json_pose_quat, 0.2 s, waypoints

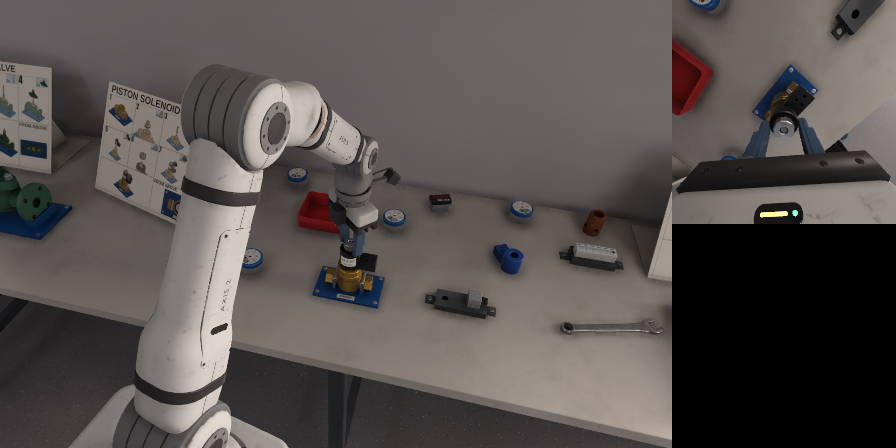R 567 -32 143, 0 0 -100, -57 -82 0, 40. Base. Camera -113 -298 849, 68 30 -67, 41 -91 1
{"arm": {"position": [0.567, -0.032, 0.143], "rotation": [0.001, -0.955, 0.297, 0.002], "gripper": 0.040}, "base": [0.000, 0.000, 0.000]}

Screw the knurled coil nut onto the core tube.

{"arm": {"position": [0.567, -0.031, 0.142], "rotation": [0.000, -0.988, 0.153, 0.002]}}
